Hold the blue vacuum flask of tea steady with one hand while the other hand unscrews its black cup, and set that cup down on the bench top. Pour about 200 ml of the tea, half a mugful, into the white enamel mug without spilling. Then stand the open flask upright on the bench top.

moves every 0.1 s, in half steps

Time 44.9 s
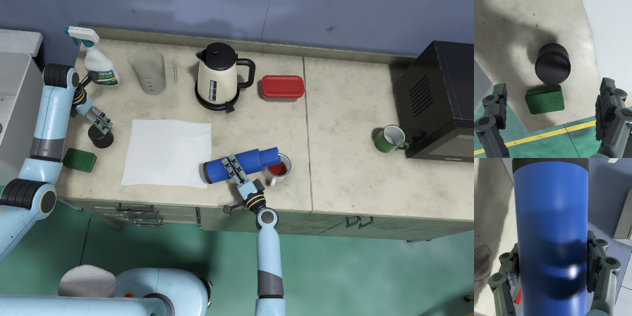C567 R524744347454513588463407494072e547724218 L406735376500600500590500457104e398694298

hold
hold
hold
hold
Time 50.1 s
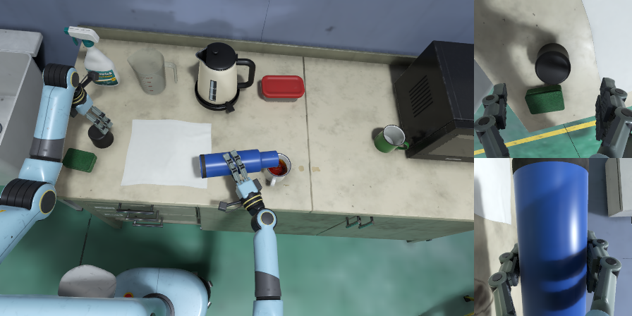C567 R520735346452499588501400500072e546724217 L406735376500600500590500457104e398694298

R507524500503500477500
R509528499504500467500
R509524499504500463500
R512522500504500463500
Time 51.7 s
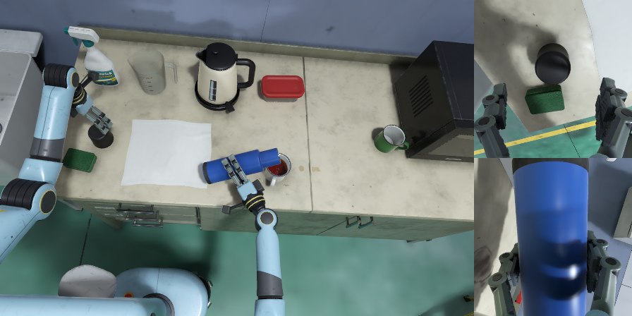C567 R524744346454512588464407494072e546724218 L407735376500600500590500457104e398694298

hold
hold
hold
hold
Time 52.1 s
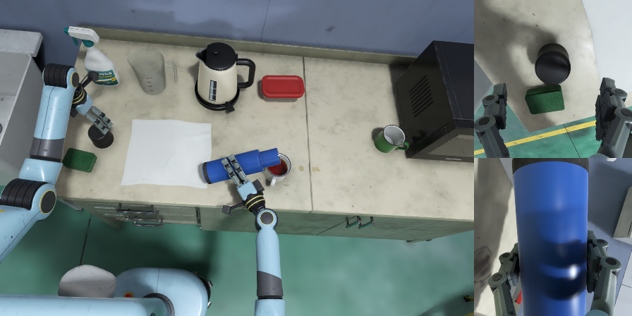C567 R524744346454512588464407494072e546724218 L406735376500600500590500457104e398694298

hold
hold
hold
hold
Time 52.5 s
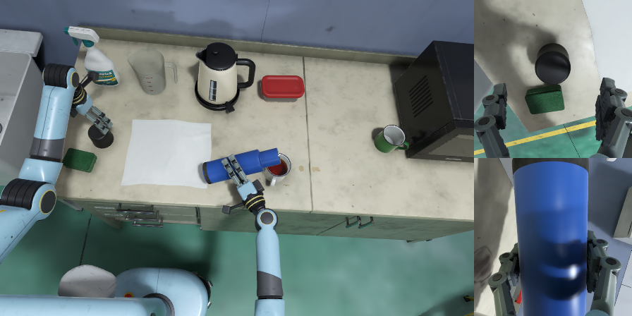C567 R524744346454512588464407494072e546724218 L406735376500600500590500457104e398694298

hold
hold
hold
hold
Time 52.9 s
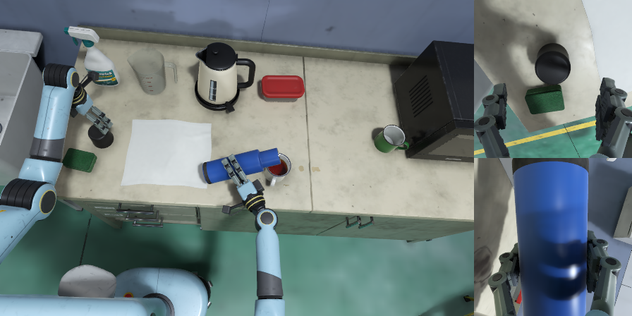C567 R524744346454512588464407494072e546724218 L406735376500600500590500457104e398694298

hold
R500496500499500494500
R497494499500500488500
R496492498502498480500
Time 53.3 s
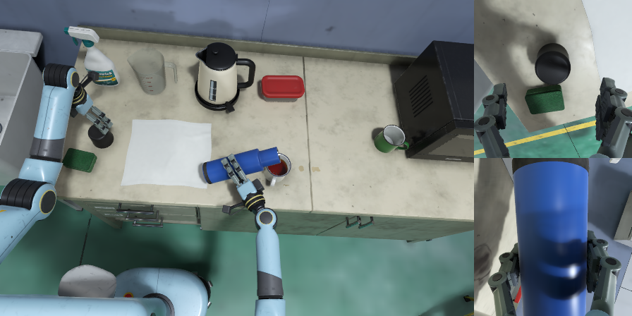C567 R524744347455515588460408495072e547724217 L407735376500600500590500457104e398694298

R496490498503498473500
R495488499504498467500
R495488499505500465500
R497488499507500464500
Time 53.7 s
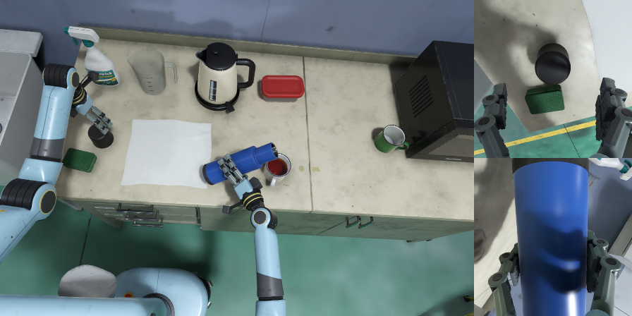C567 R523742346458522588440421492072e548723217 L407735376500600500590500457104e398694298

R497488499507500464500
R497490499505500465500
R495492499505500465500
R495494499507500464500
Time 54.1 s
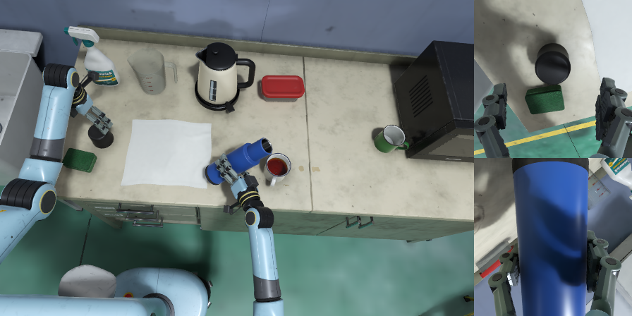C567 R522741346465529589421440489072e546724216 L407735376500600500590500457104e398694298

R496494498507500464500
R497494499507500464500
R497496499505500465500
R497500499505500465500
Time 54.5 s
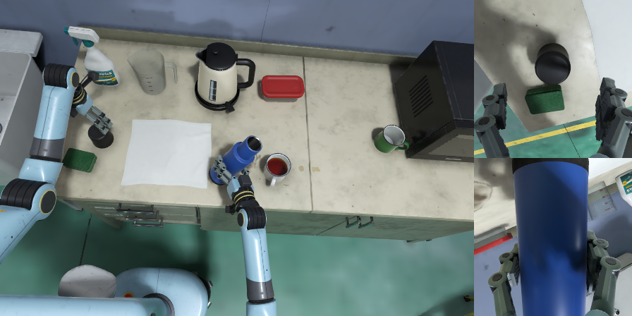C567 R521741346474534590407465487072e542726215 L407735376500600500590500457104e398694298

R497500499505500465500
R497502499505500465500
R497502499505500469500
R499506498504500475500
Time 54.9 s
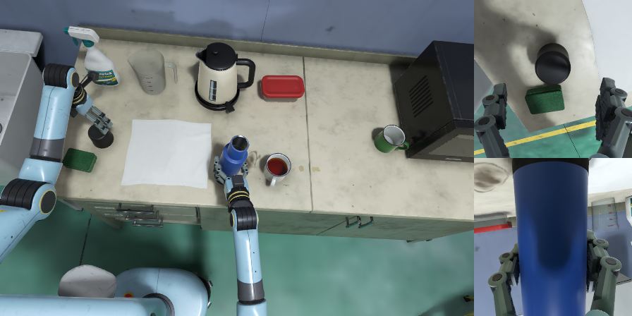C567 R521741347483536592401491486072e536728215 L406735376500600500590500457104e398694298

R499510498502500483500
R499512498501500490500
R499512498
R501510497501500497500
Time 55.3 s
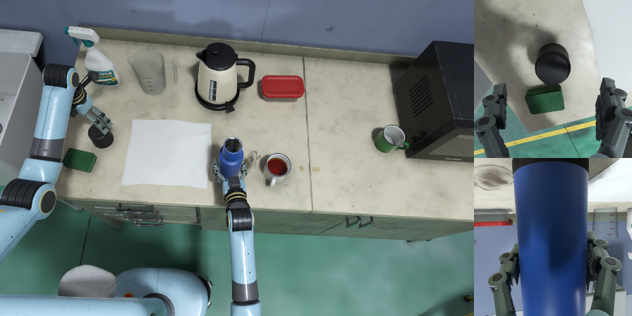C567 R521744347487536592401500486072e533730215 L406735376500600500590500457104e398694298

R501506497
R499502498
hold
hold
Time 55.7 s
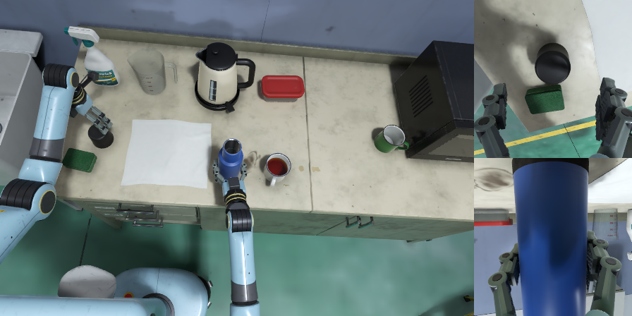C567 R521745346487536593401501486072e532730214 L406735376500600500590500457104e398694298

hold
hold
hold
hold
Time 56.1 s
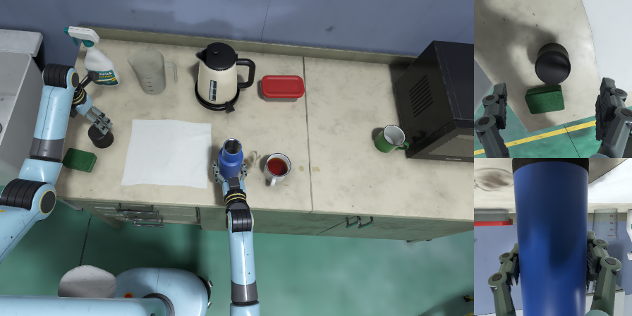C567 R521745346487535593401501486072e532730214 L406735376500600500590500457104e398694298

hold
hold
R500498500500500500500
hold
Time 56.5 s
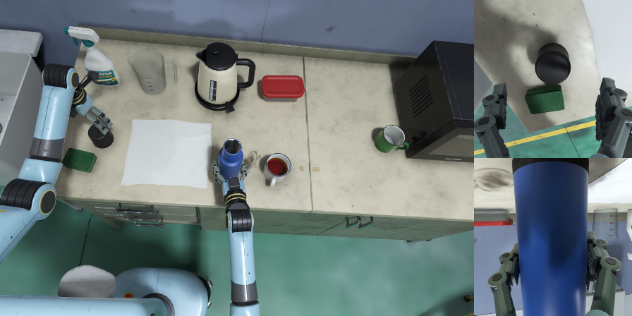C567 R521745346487535593401501486072e532730214 L406735376500600500590500457104e398694298

hold
hold
hold
hold
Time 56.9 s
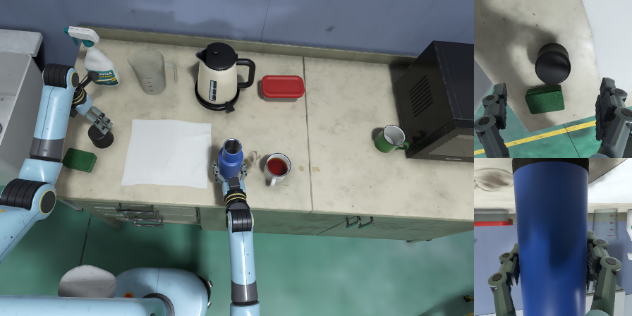C567 R521745346487536593401501486072e532730214 L406735376500600500590500457104e398694298

R499498498
hold
hold
hold
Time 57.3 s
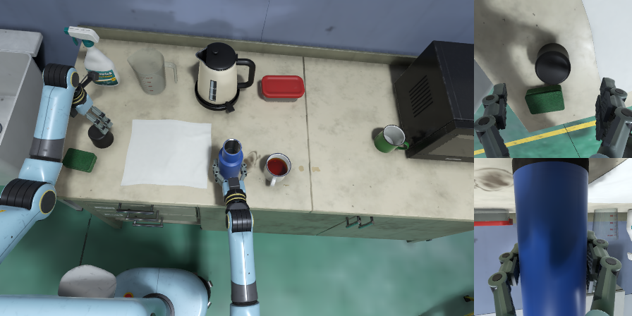C567 R521745346487535593401501486072e532730214 L406735376500600500590500457104e398694298

hold
hold
R500500500500500500529
hold
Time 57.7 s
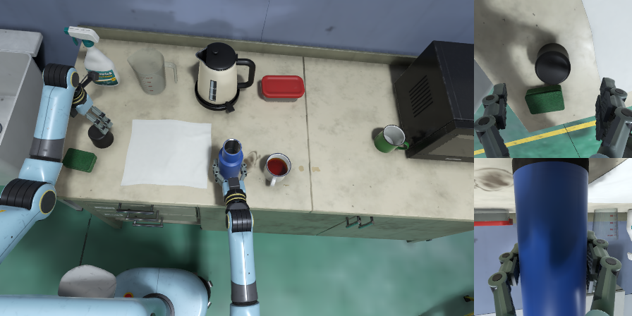C567 R521745346487535593401501486072e532730214 L406735376500600500590500457104e398694298

R500504500498500501500
hold
hold
hold
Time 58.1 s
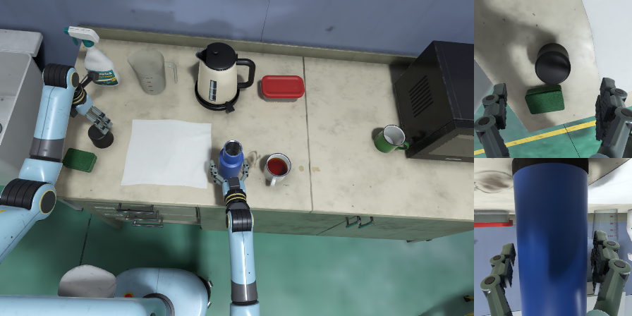C567 R521746347487536592401501486099e532730214 L406735376500600500590500457104e398694298

hold
hold
hold
R499498498
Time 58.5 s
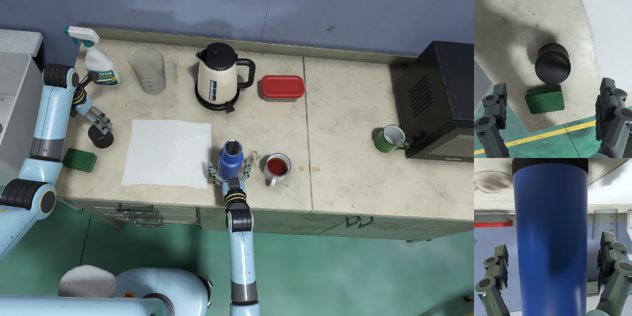C567 R521746347487536592401500486104e532730214 L406735376500600500590500457104e398694298

R500498496
R502496487
R506492478
R509486464499500498500
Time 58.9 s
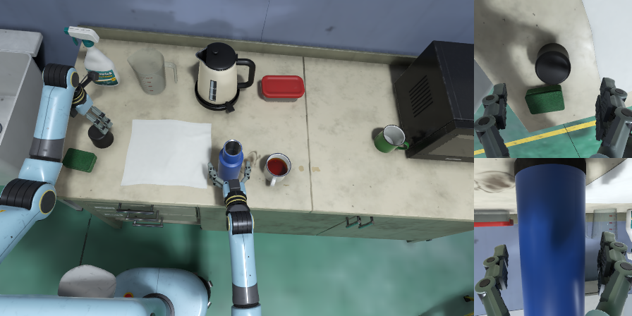C567 R521745344487536592401500486104e534729212 L406735376500600500590500457104e398694298

R512482449
R512478437
R512474433
R510472437
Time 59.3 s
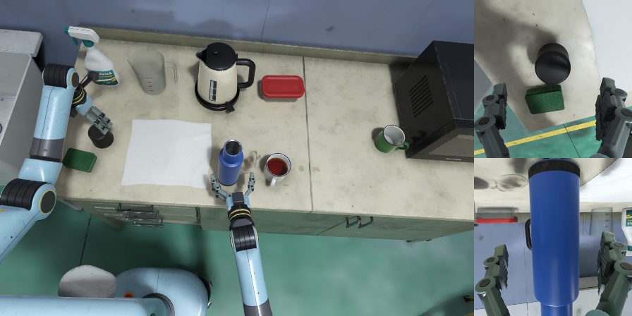C567 R524740332487537592401501486104e545722201 L406735376500600500590500457104e398694298

R506474443
R502480455
R498486469
R498492485
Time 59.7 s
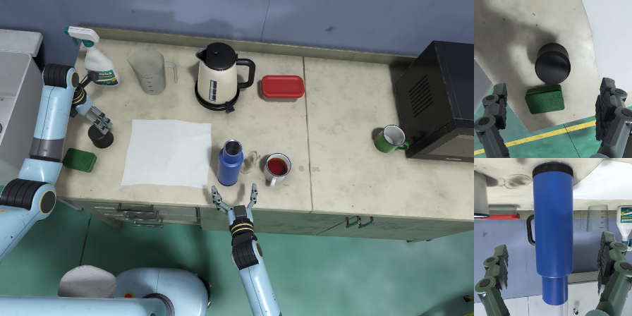C567 R525736322487537592401501486104e555712193 L406735376500600500590500457104e398694298

hold
hold
hold
hold
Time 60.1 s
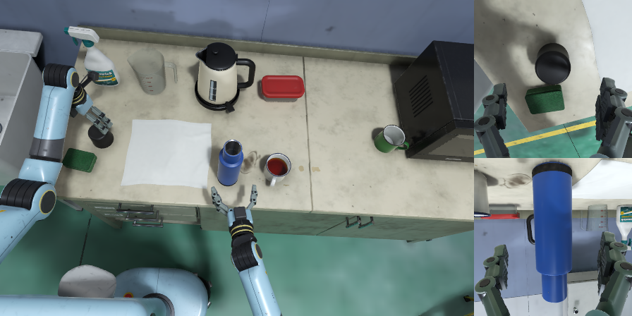C567 R525736321487537592401501486104e556712193 L406735376500600500590500457104e398694298

hold
R502500499
hold
hold
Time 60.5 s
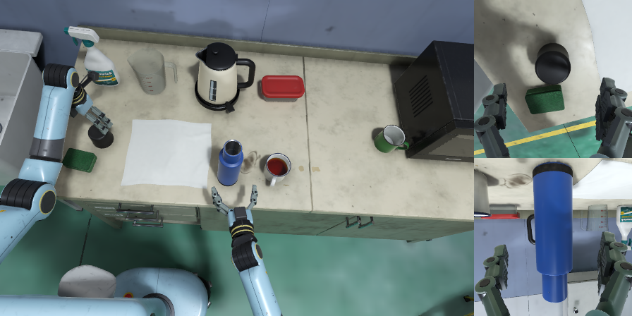C567 R525736321487536592401501486104e556711193 L406735376500600500590500457104e398694298

R500500500
hold
hold
hold
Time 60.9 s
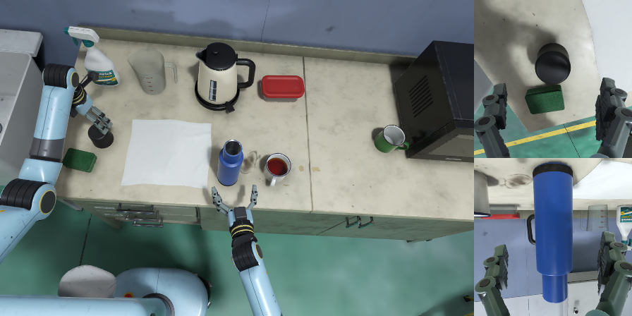C567 R525736321487537592401501486104e556711193 L406735376500600500590500457104e398694298

hold
hold
hold
hold
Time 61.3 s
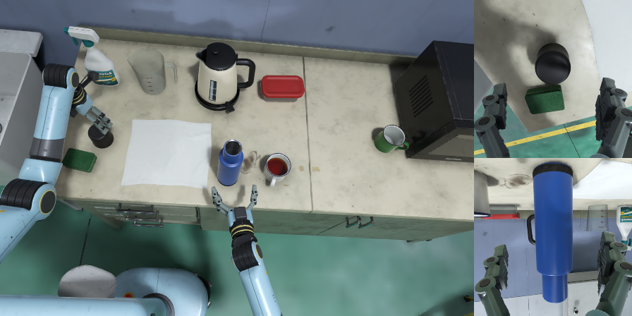C567 R525736321487536592401501486104e556711193 L406735376500600500590500457104e398694298

hold
hold
hold
hold
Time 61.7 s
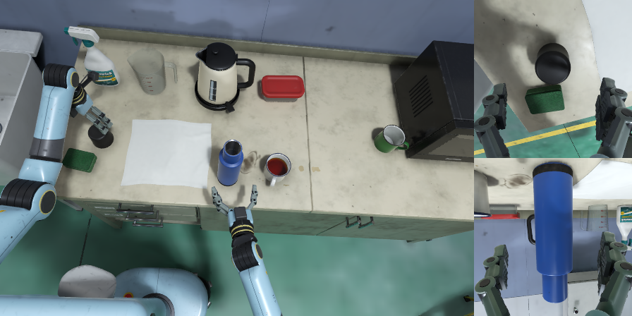C567 R525736321487536592401501486104e556711193 L406735376500600500590500457104e398694298

hold
hold
hold
hold
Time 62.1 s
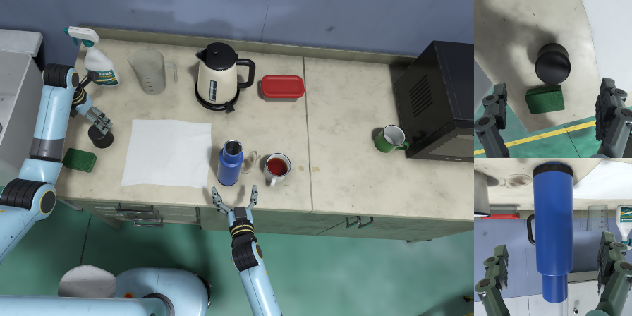C567 R525736321487536592401501486104e556711193 L406735376500600500590500457104e398694298

hold
hold
hold
hold
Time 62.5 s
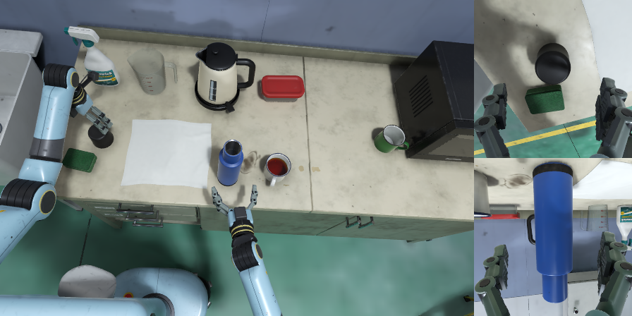C567 R525736321487536592401501486104e556711193 L406735376500600500590500457104e398694298

hold
hold
hold
hold
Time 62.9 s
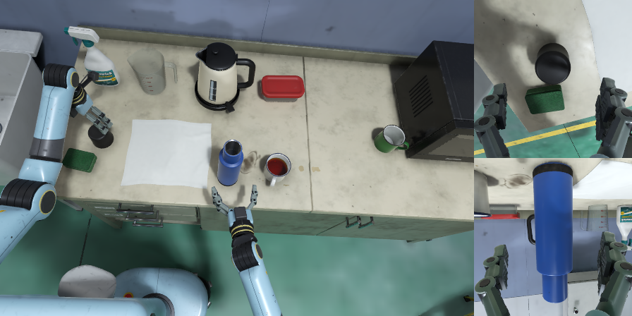C567 R525736321487536592401501486104e556711193 L406735376500600500590500457104e398694298

hold
hold
hold
hold
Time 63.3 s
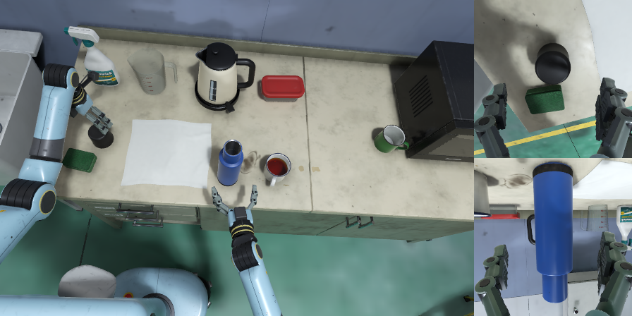C567 R525736321487536592401501486104e556711193 L406735376500600500590500457104e398694298

hold
hold
hold
hold
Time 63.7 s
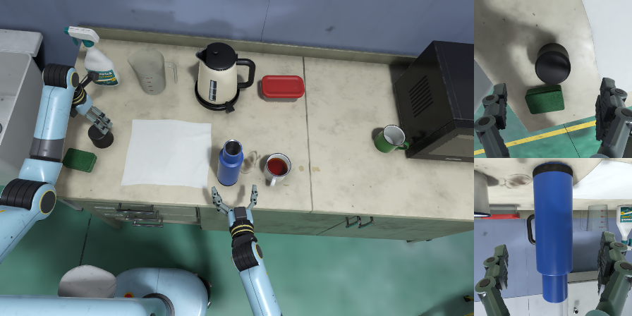C567 R525736321487536592401501486104e556711193 L406735376500600500590500457104e398694298

hold
hold
hold
hold
